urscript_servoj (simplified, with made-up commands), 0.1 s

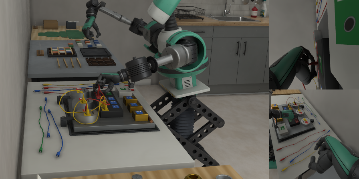R joints 100 87 -64 99 121 -99 -9, 394 -370 265, -40 15 -90, 76 61 -24, 11, tips 17 28 107, 17 66 108, 6 43 74, -10 40 66, -21 39 60. L joints 93 30 -112 133 2 -103 52, 451 63 72, 62 53 -57, -74 65 -20, 0, tips 13 -37 105, 18 -57 108, 6 -45 63, -10 -43 56, -22 -42 51. Torso joints 194. Base. Camera 767 1971 680, -24 -93 -29, -97 24 4
right: servoj([1.7453, 1.5138, -1.1184, 1.7203, 2.1050, -1.7200, -0.1520])
right: rq_move(225)
right: set_thumb([0.017, 0.028, 0.107])
right: set_index([0.017, 0.066, 0.108])
right: set_middle([0.006, 0.043, 0.074])
right: set_ring([-0.010, 0.040, 0.066])
right: set_little([-0.021, 0.039, 0.060])
left: servoj([1.6311, 0.5299, -1.9490, 2.3296, 0.0345, -1.7953, 0.9067])
left: rq_move(255)
left: set_thumb([0.013, -0.037, 0.105])
left: set_index([0.018, -0.057, 0.108])
left: set_middle([0.006, -0.045, 0.063])
left: set_ring([-0.010, -0.043, 0.056])
left: set_little([-0.022, -0.042, 0.051])
set_torso([0.194])
set_base([0.000, 0.000, 0.0000])

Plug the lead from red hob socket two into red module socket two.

right: servoj([1.7459, 1.5056, -1.1183, 1.7105, 2.1021, -1.7232, -0.1528])
right: set_middle([0.006, 0.044, 0.074])
right: set_little([-0.021, 0.039, 0.059])
left: servoj([1.6212, 0.5276, -1.9647, 2.3097, 0.0253, -1.7775, 0.9126])
left: set_thumb([0.021, -0.062, 0.087])
left: set_index([0.025, -0.031, 0.087])
left: set_middle([0.007, -0.045, 0.063])
set_base([0.000, 0.000, -0.0003])
